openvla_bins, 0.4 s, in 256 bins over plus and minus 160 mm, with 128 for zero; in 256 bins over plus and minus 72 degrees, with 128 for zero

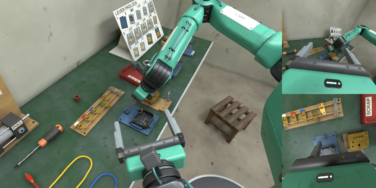R -26 27 823, -42 48 77, 51 -58 64, 53. L 5 65 449, -23 -64 73, 97 -22 11, 110. Base. Camera 675, 7 -71 -70

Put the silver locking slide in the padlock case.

84 88 167 128 132 130 36 128 128 128 128 128 128 255 128 128 128
